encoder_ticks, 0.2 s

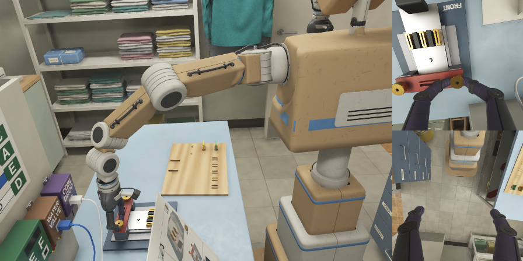R joints 133 -2 -100 84 -84 43 84, 343 -50 393, 0 0 -100, 0 100 0, 126, tips 0 -74 146, 0 74 147. L joints 74 119 -137 62 -34 32 35, -125 732 77, 0 0 -100, -98 20 0, 18, tips 0 17 145, 0 -18 146. Torso joints 572. Base. Camera -816 526 780, 86 -6 -50, -10 -99 -5
3556,2026,913,3003,1093,2538,3009,126,0,-74,146,0,74,147,2896,3404,485,2752,1664,2412,2446,18,0,17,145,0,-18,146,572,0,0,2048

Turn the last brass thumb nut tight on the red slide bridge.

3556,2028,913,3004,1093,2537,3009,126,0,-74,146,0,74,147,2828,3384,456,2779,1771,2433,2233,3,0,-10,132,0,20,124,572,0,0,2048
